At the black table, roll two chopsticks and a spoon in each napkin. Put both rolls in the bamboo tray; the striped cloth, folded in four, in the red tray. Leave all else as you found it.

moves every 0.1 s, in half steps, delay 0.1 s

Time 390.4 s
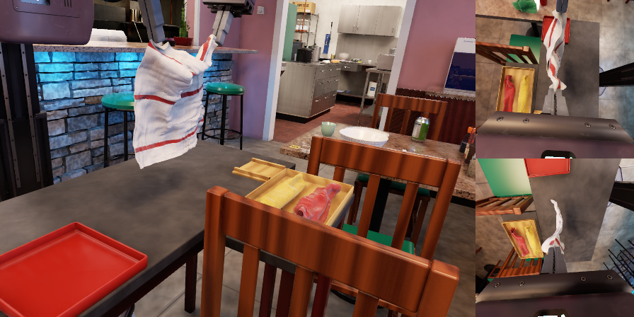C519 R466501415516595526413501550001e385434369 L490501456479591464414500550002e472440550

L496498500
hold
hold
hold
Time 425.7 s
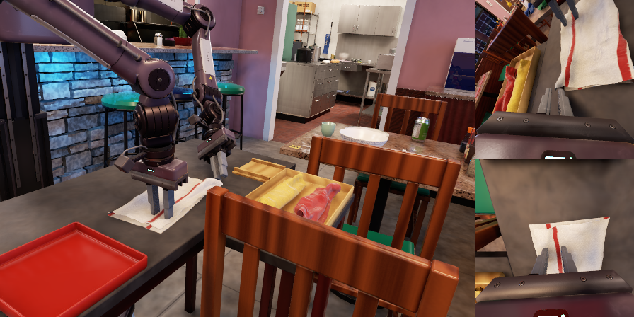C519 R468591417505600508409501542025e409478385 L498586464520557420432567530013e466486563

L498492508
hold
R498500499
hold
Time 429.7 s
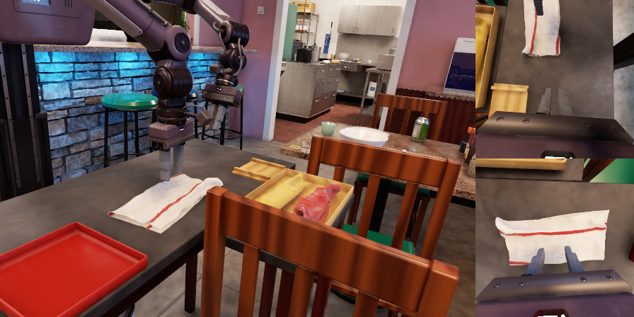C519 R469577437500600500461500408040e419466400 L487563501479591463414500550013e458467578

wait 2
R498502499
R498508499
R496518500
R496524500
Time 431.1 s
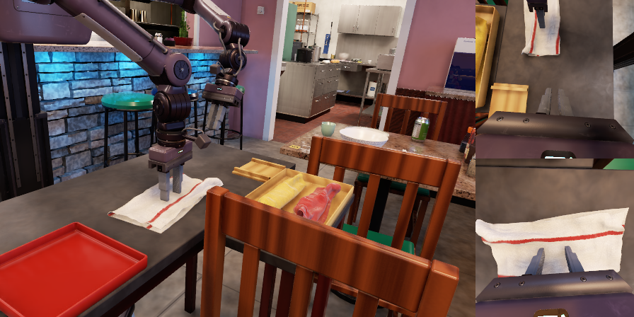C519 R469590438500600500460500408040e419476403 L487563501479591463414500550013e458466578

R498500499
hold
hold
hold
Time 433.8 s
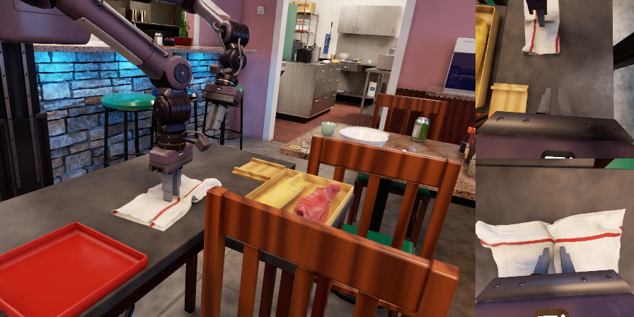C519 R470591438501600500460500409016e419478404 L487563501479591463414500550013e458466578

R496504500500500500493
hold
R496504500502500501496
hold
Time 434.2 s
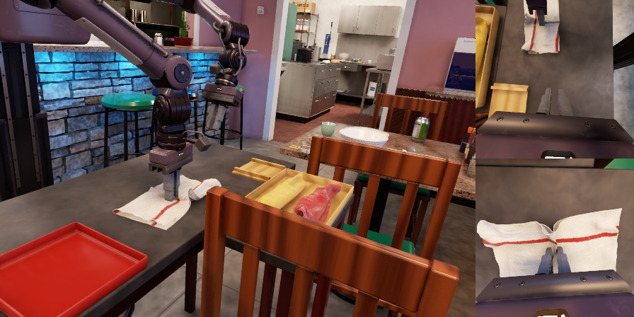C519 R470591438501600500459500409006e419478404 L487563501479591463414500550013e458466578

R496504500500500500497
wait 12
R496502500
R496500500
R496494500
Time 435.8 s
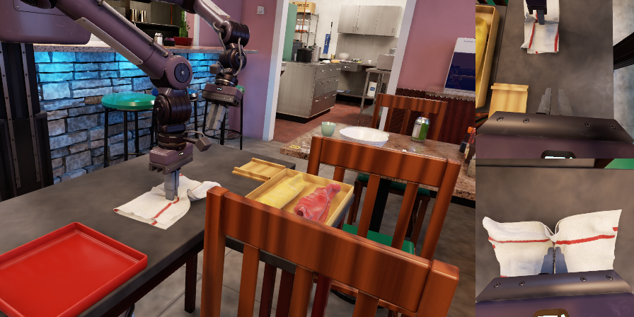C519 R470591438500600500459500409003e419478404 L487563501479591463414500550013e458466578

R496488500
R496484500
R496480498
R496480498
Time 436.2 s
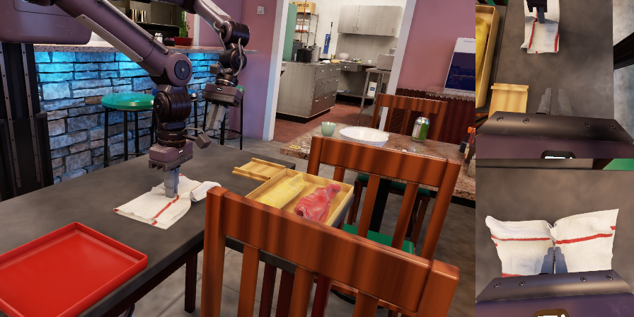C519 R469589438500600500460500409002e419476403 L488563501479591463414500550013e458466578

R496480498
R498480499
R497480501
R496480500
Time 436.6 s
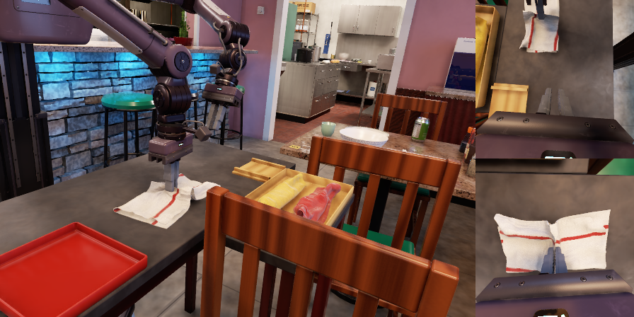C519 R469585437500600500460500409002e419473401 L488563501479591463414500550013e458466578

R496480498
R496482498
R498486499
R497490501
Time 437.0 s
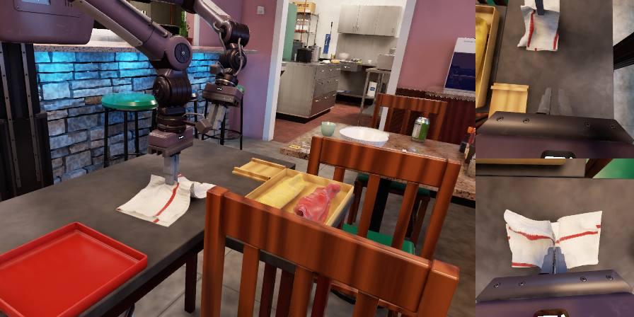C519 R469581438500600500459500409002e418471400 L487563501479591463414500550013e458466578

hold
hold
R496498498
hold
hold
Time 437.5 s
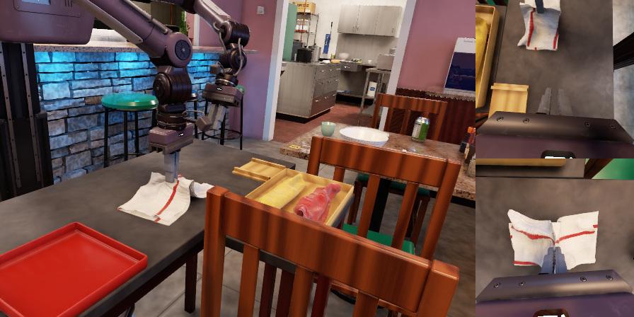C519 R469580438500600500459500409002e418470400 L488563501479591463414500550013e458466578

R497496501
R497492501
R498484499
R497476496
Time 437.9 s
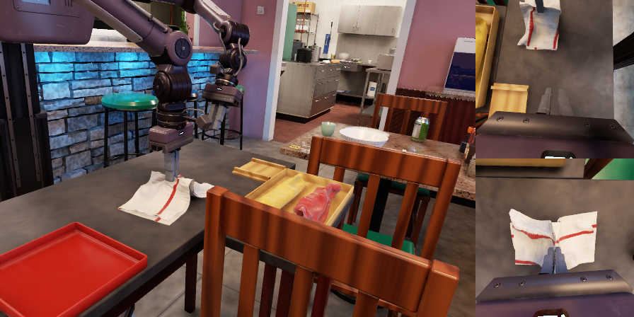C519 R469579438500600500460500409002e418470400 L488563501479591463414500550013e458466578

R496472498
R496470498
R496468498
R496468498
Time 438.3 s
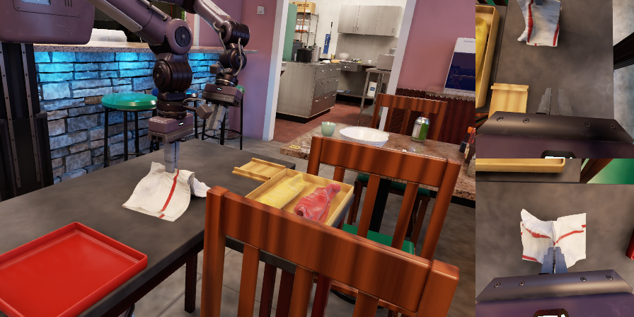C519 R469572437500600500459500409002e418466398 L487563501479591463414500550013e458466578

R496470498
R498468499
R498468499
R497470496
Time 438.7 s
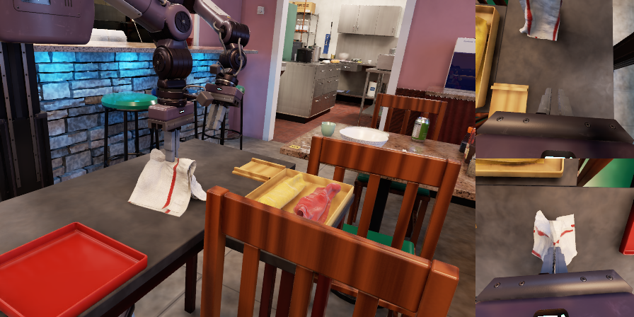C519 R469566437500600500460500409002e417462396 L487563501479591463414500550013e458466578

R498470495
R499470493502502501500
R501470489
R501472485500504500500
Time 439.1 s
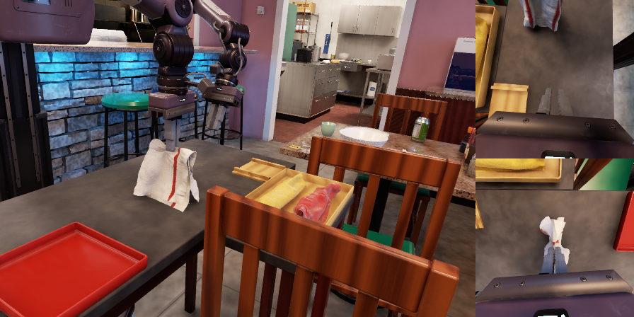C519 R470559436500600501459501409002e416459395 L487563501479591463414500550013e458466578

R502474483
R502474483500502500500
R498480481500502500500
R495486478500504500500
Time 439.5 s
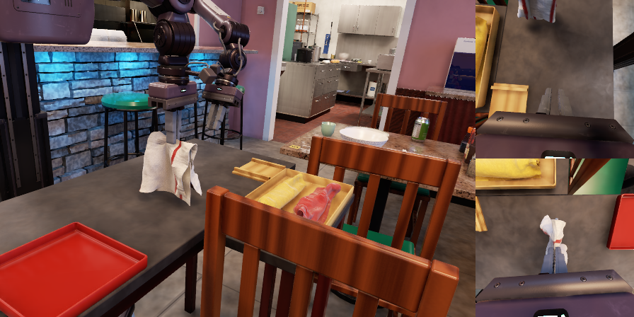C519 R471554433500600501457500410002e415456393 L487563501479591463414500550013e458466578

R494490472500504500500e495490493
R493494470500504500500
R493496470
R493496470500502500500
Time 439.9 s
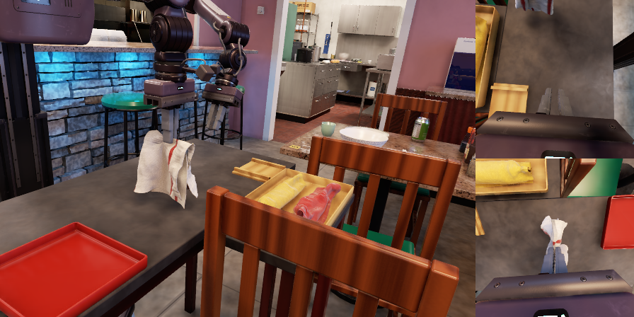C519 R470552427500600500454500411002e413453389 L487563501479591463414500550013e458466578

R494496468500504500500
R494498468
R493498470500504500500
R492496471
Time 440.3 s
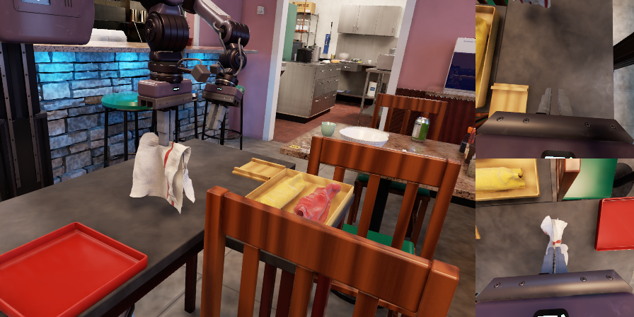C519 R469552420500600501452500412002e410453385 L488563501479591463414500550013e458466578

R492496471498502499500
R493496474500502500500
R495498484500502500500
R497498492
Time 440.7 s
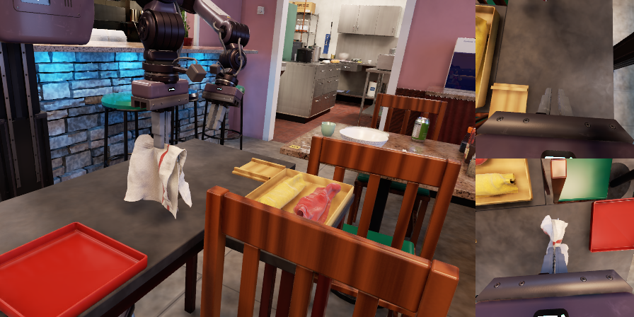C519 R468551414500600500451500413002e408452382 L487563501479591463414500550013e458466578

hold
hold
hold
hold
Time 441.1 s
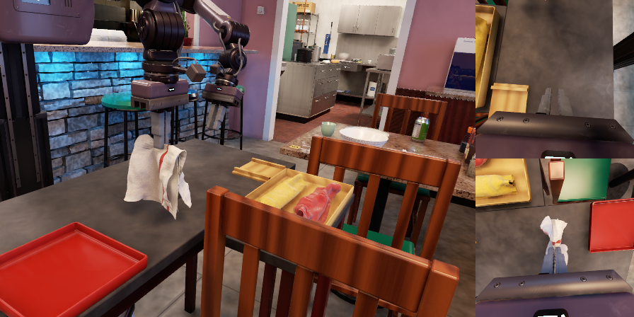C519 R468551414500600500450500413002e407452382 L488563501479591463414500550013e458466578

hold
hold
hold
hold
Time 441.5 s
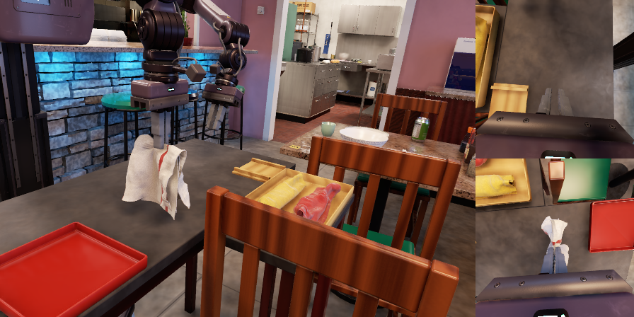C519 R468551414500600500450500413002e407452382 L487563501479591463414500550013e458466578

hold
hold
R496500498
R495500497
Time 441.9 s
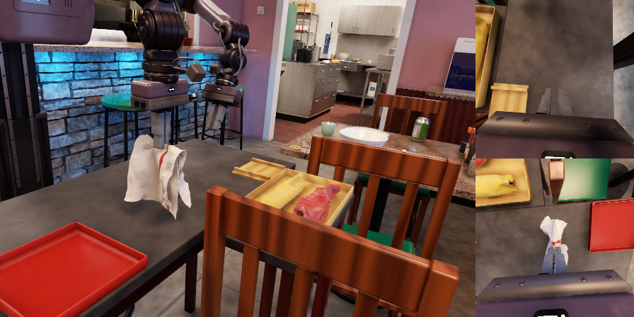C519 R468551414500600500450500413002e407452382 L487563501479591463414500550013e458466578

R494500495
R490502488
R487504480
R485506477
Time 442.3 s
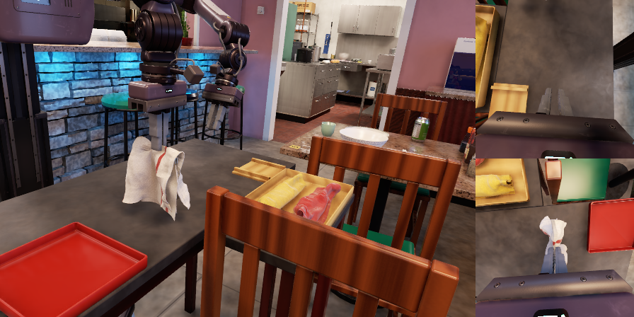C519 R467552412500600500450500413002e407452381 L488563501479591463414500550013e458466578

R484506474
R484506474
R482506473
R482508473
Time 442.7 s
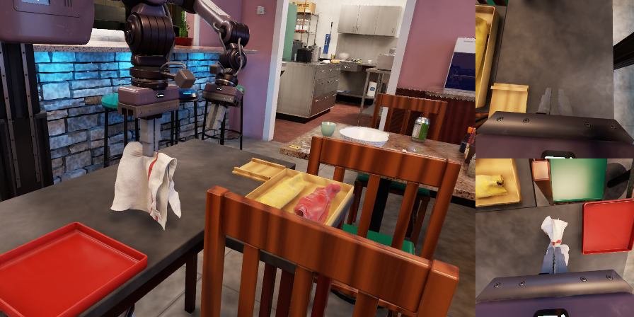C519 R464554407500600500450500413002e404453377 L487563501479591463414500550013e458466578

R482508473
R484506474
R484506474
R484506474
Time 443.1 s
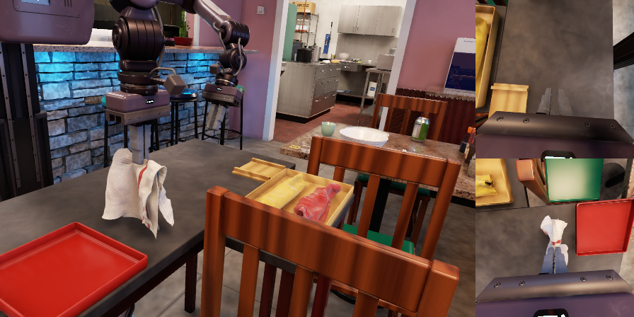C519 R461556401500600500450500413002e400453373 L487563501479591463414500550013e458466578

R484506474500498500500
R484506474503498499500e487496489
R484504474504500497500
R484502474504500496500
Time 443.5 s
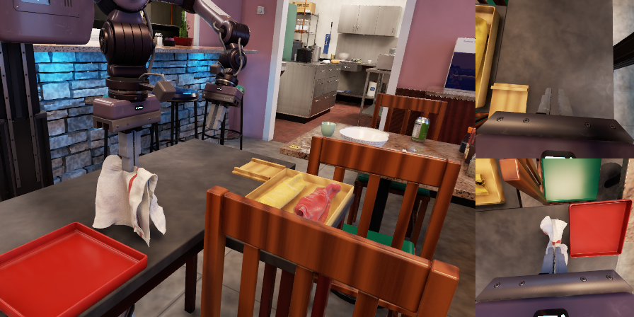C519 R458557395501600502451502413002e395453369 L488563501479591463414500550013e458466578

R482502473506500496500
R482502473506500496500
R483502476506500496500
R483502476506500496500
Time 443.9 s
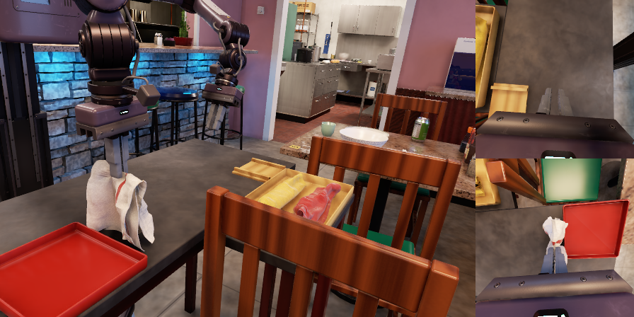C519 R455558389503600506451506413002e390453365 L487563501479591463414500550013e458466578

R483504476507500495500
R483504476507500495500
R483504476508500497500
R485506477508500497500
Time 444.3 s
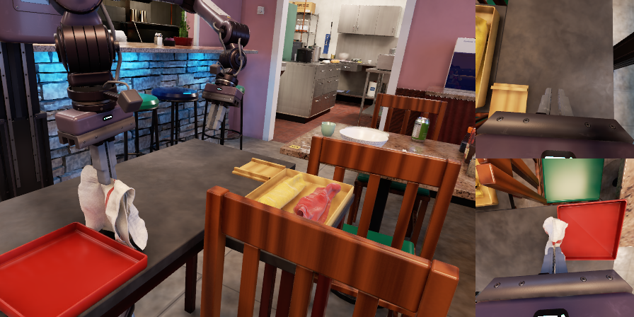C519 R452559384506599511452513413002e383454361 L487563501479591463414500550013e458466578

R485508477506500496500
R485508477507500495500
R485508477507500495500
R483510476509500495500
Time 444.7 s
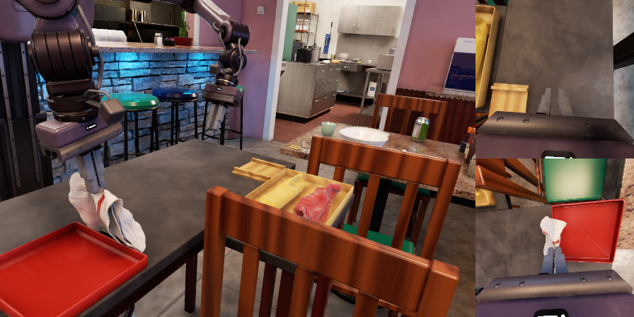C519 R449561379509598516452519414002e377456358 L488563501479591463414500550013e458466578

R485510477509500495500
R485510477507500495500
R485510477506502496500
R484510479508502497500
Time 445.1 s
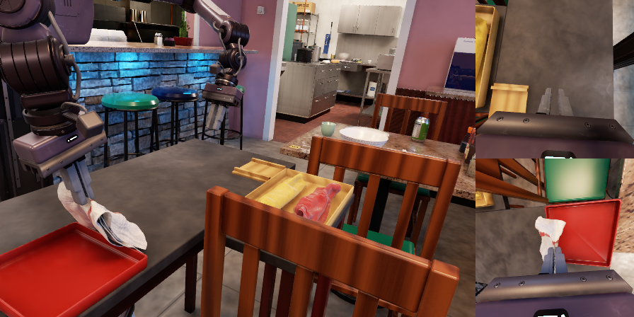C519 R446563374513597522453526416002e372458356 L487563501479591463414500550013e458466578

R486510479509500495500
R486512479507500495500
R486514479506500496500e487520494
R487516482506500496500e489522495
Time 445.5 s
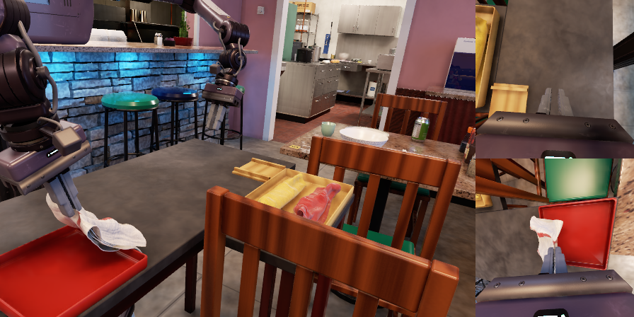C519 R443566369516595528453532418002e367460354 L487563501479591463414500550013e458466578

R488518483507500495500
R488518483507500495500
R487518482506500496500
R487518482506500496500
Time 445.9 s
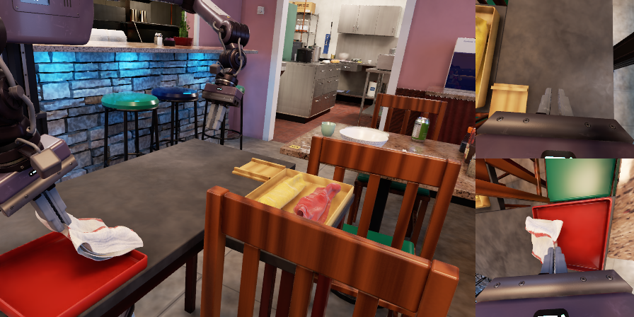C519 R441571365518593533454538419002e364464354 L487563501479591463414500550013e458466578

R488516483506500496500
R490516484506500496500
R489514486506500496500
R491510491
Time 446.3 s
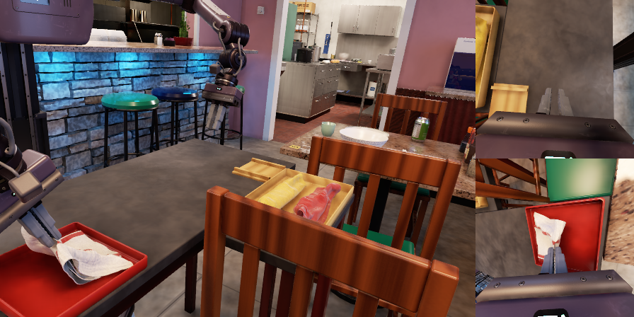C519 R439574362521590537455543421002e363467353 L487563501479591463414500550013e458466578

hold
hold
hold
hold
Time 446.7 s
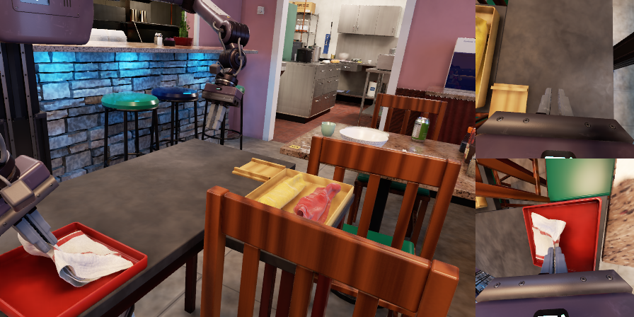C519 R438575361521590538456544422002e363468353 L487563501479591463414500550013e458466578

hold
R499500502
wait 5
R496502498501500498500
R496506496503500499500
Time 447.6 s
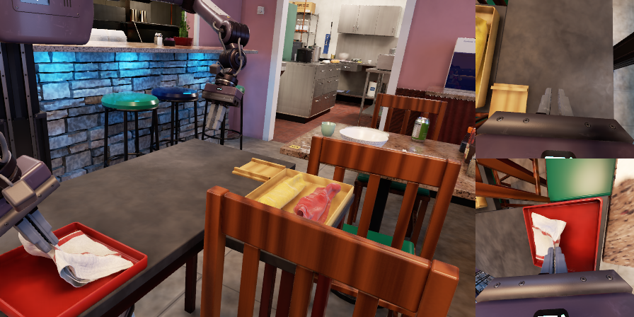C519 R438576361521590538456544422002e363468353 L487563501479591463414500550013e458466578

R494508495503500499500
R492512494504500497500
R491514491
R492514489504500497500
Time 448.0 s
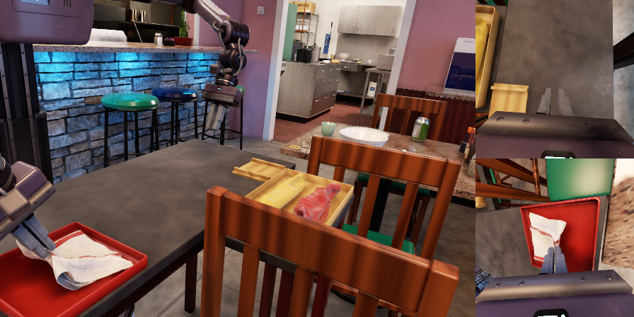C519 R437578360522589540456546423002e363470353 L487563501479591463414500550013e458466578

R494514490504500497500
R493514492504500497500
R493514492504500497500
R491514491
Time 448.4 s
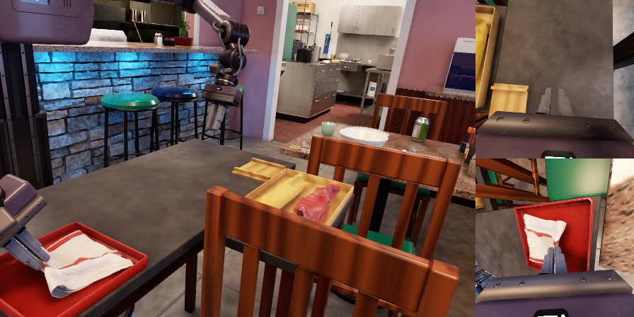C519 R436581357524587542457549424002e363472354 L487563501479591463414500550013e458466578

R494514490501500498500
R495516493
R494516495
R494514495
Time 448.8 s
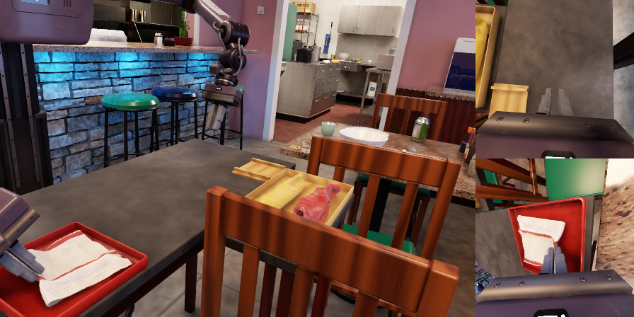C519 R435585355525587544458550424002e364474354 L487563501479591463414500550013e458466578

R494512495
R495506497
R496502498
hold
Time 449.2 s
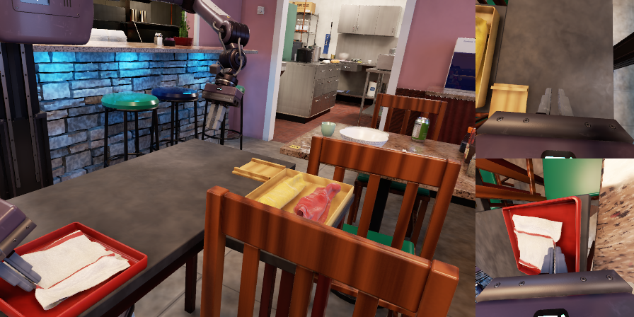C519 R434588354525587544458550424002e365476355 L487563501479591463414500550013e458466578

hold
hold
R497498501500500500510
hold
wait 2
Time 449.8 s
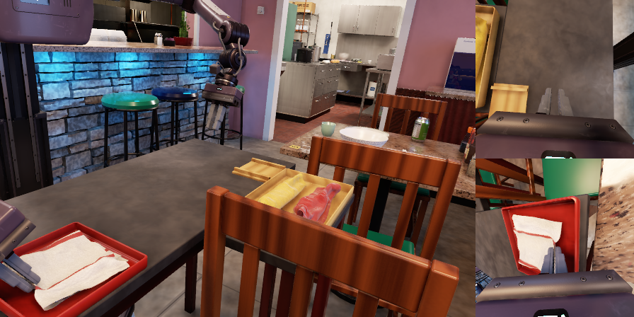C519 R434588354524587544458550424004e365476355 L487563501479591463414500550013e458466578

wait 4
R498498499
R498494499
R496488496
R493484492
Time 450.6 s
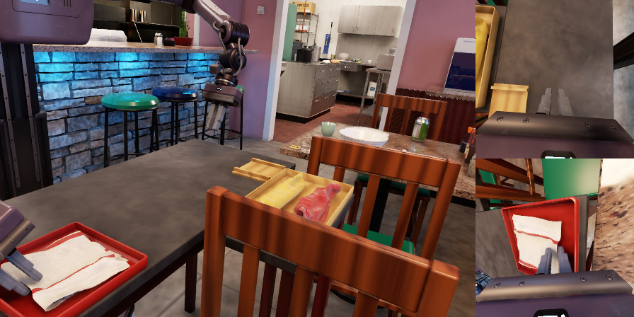C519 R434587354524587544458550424012e365476355 L487563501479591463414500550013e458466578

R494478490
R493476492499500502500
R490474493496500503500
R491472496495500502500
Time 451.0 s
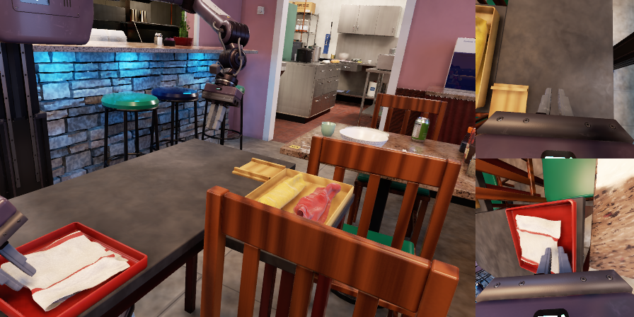C519 R433583352524587543457549424012e363473354 L487563500479591463414500550013e458466578

R491472496494500504500
R493472496493498505500
R494474499490500506500
R495474502488500507500e494490499
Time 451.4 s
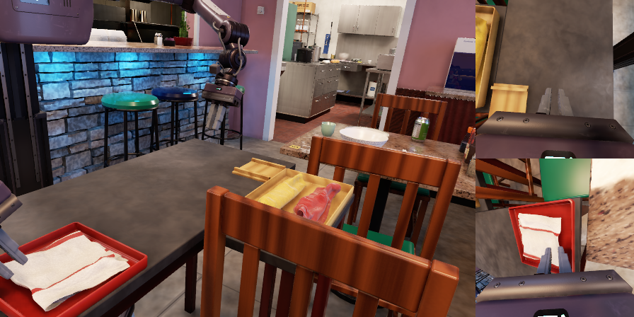C519 R431578350521590539456545422012e360469353 L487563501479591463414500550013e458466578

R493474505485500508500e495490497
R493474505485500508500e500482500
R496476504486500506500
R495480506488500507500 L497500501
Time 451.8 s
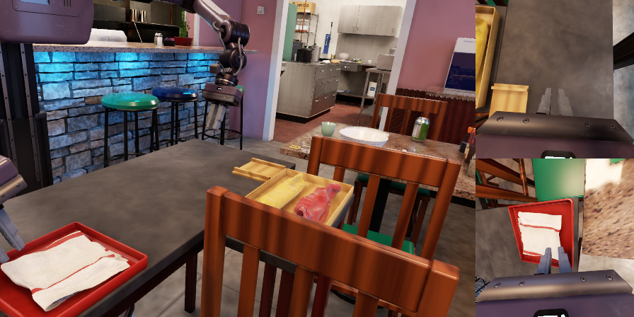C519 R430572351516594529454533418012e358465353 L487563500479591463414500550013e458466578

R496486504
R496494503496500503500
hold
hold
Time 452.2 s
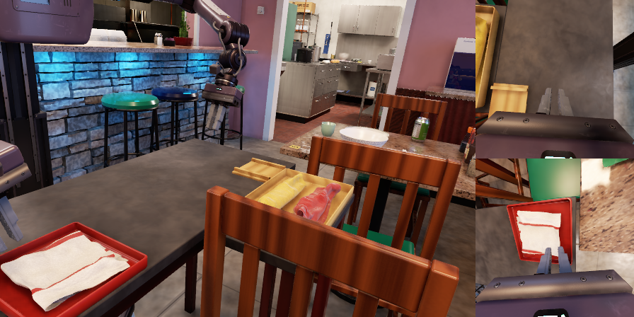C519 R430569352513596523453526416012e358463352 L487563501479591463414500550013e458466578

R498498499
hold
R497498501500500500540 L497498501500500500540
R496496504500500500540 L497498501500500500540
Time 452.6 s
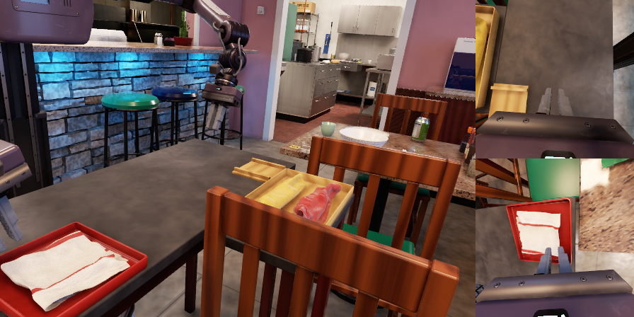C519 R430569352513597523453526416012e358463353 L487563500479591463414500550013e458466578

R495490506500500500540 L496496500500500500540
R490478511500500500540 L491490500500500500540
R484466519501500498540 L484486501500500500540
R477458524499500497540 L477480502500500500540
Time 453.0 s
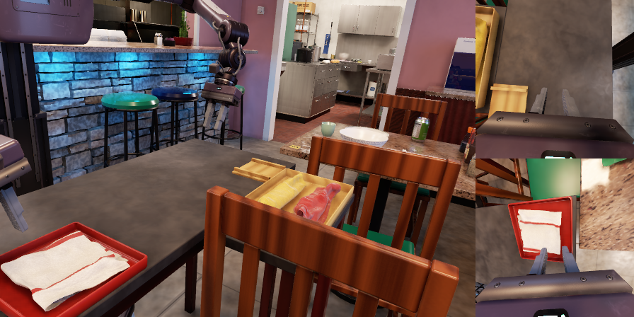C519 R429567353512597523453526416037e356462352 L487562500479591463414500550037e458466578

R474454530498500499540 L471474499500500500540
R470458534500500500540 L469470500501500498540
R468466538502500501540 L469470500500500500540
R467470539502500501532 L469470500500500500540
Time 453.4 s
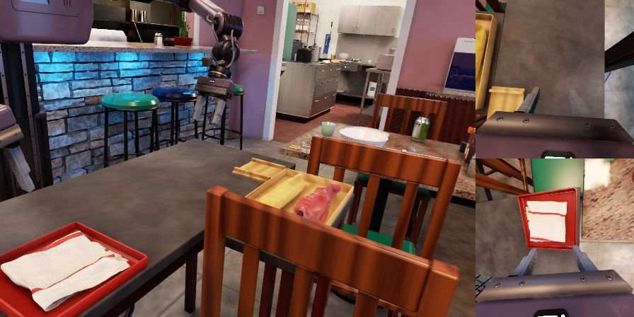C519 R424558359513597522453526416078e346459352 L481557500479591464414500550067e454465582

R466472541 L467470499500500500529
R463474544 L467470499
R463472544 L469470500
R463472544500502500500 L469470500
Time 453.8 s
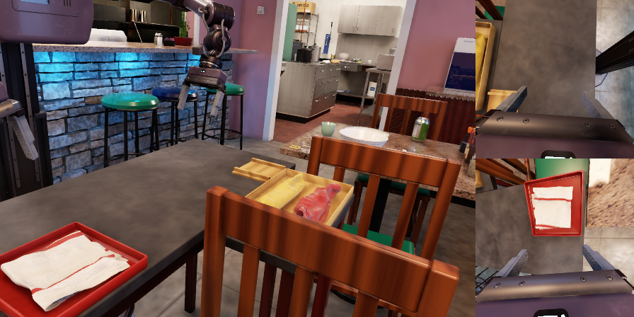C519 R416552368513596523453526416110e337459353 L474550500479591464413500550110e449465585

R465474543 L467470499
R464476542 L469472500
R464474542 L473474500
R468476538 L478478500
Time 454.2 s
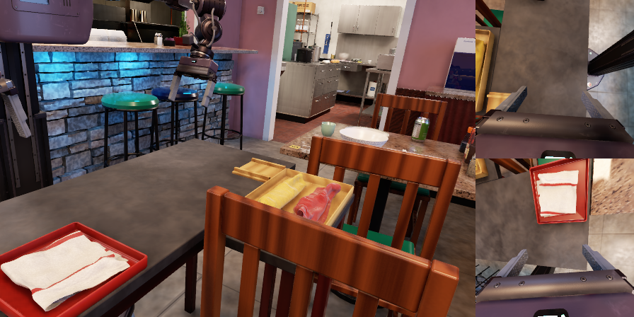C519 R409546378513597522452526416110e328461355 L468544500479591463413500550110e445465588

R472480533 L482484500
R482488522 L489490499
R492494512 L494496499
hold
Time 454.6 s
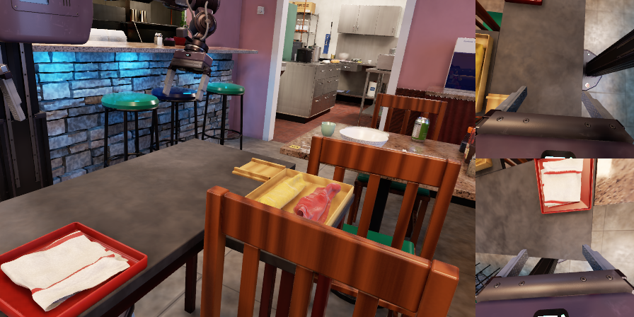C519 R403542385514596523452526416110e322462357 L464540500479591464413500550110e443465589

R497498501
hold
hold
hold
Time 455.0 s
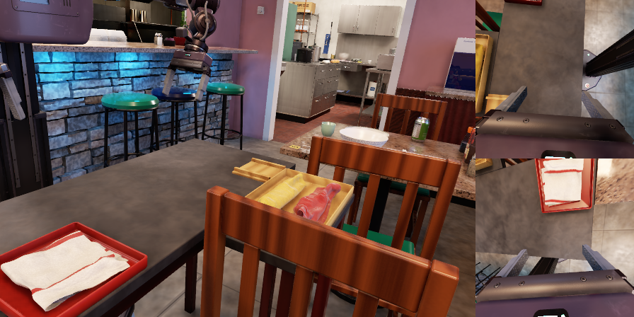C519 R403541385513596523452526416110e322462357 L464541500479591464413500550110e443465589

L499498502
hold
hold
hold
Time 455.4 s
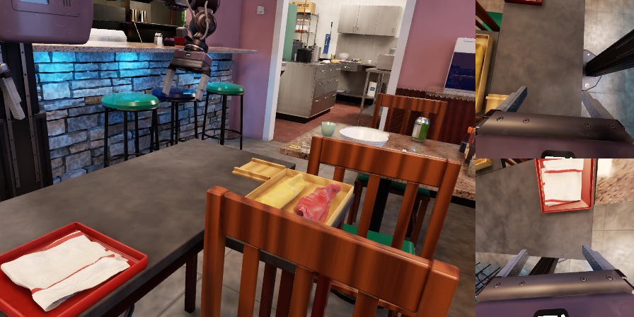C519 R403541385513596523452526416110e322462357 L464540500479591464413500550110e443465589

hold
hold
hold
